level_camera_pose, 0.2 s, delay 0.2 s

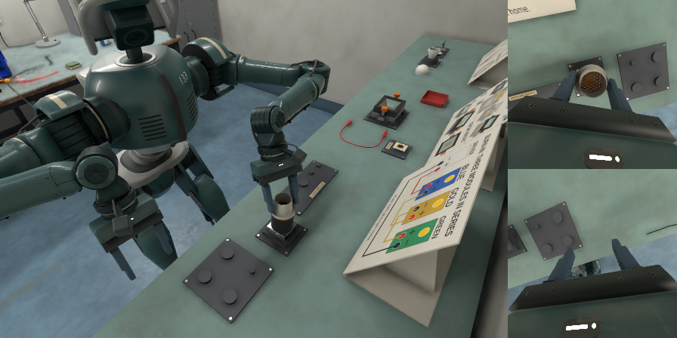R -222 512 322, 23 94 -25, -73 -1 -69, 69. L 54 548 495, 17 92 -36, -90 0 -43, 56. Base. Camera 671, -2 66 75, 100 3 0
R445628331523594475427499431069 L513637374517592464410500457056 B500500500

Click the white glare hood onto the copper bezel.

L513636374517592464410500457060
